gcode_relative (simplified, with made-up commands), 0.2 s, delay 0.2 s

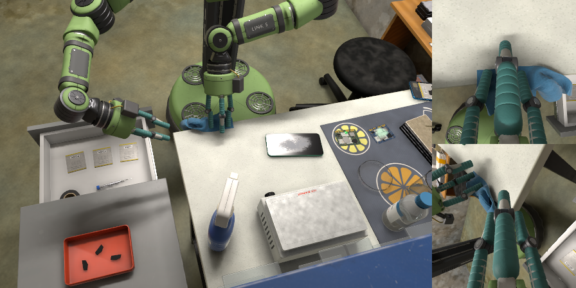R 530 -348 310, 14 82 -56, 81 -43 -41, 30. L 519 -187 282, 59 -8 -80, 28 -91 30, 44. Camera 1010 -369 1051, -48 17 -86, 25 97 5

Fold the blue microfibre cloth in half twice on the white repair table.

G4 P0
